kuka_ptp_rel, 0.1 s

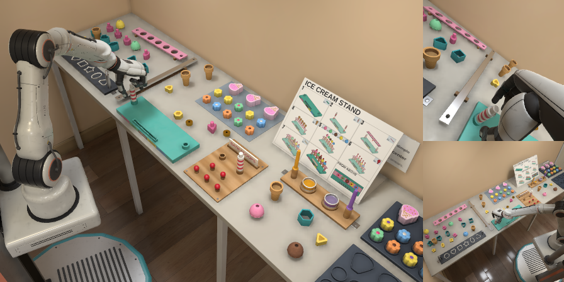R joints -52 21 108 -57 32 68, 492 462 99, 0 1 -100, 96 27 0, 39, tips 22 25 176, 22 108 178, 9 62 105, -14 57 93, -31 55 84. Torso joints 482. Base. Camera 183 -987 1204, 31 64 -70, 90 -43 0

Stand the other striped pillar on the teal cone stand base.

PTP_REL {A1 0.02, A2 -0.74, A3 -0.22, A4 1.11, A5 0.75, A6 -1.71}
